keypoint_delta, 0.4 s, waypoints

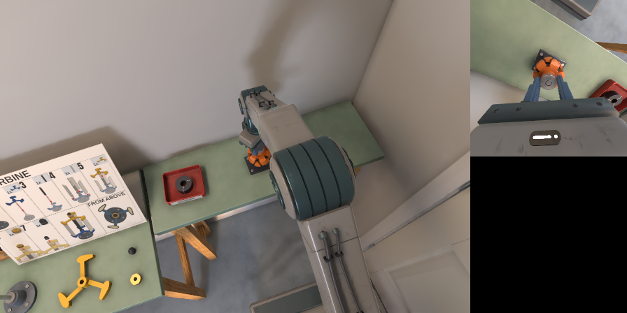R -13 797 444, 0 100 0, -65 0 -76, 33. Base. Camera 907, -10 88 46, 99 11 0

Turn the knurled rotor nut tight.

R499500500479500475522500526
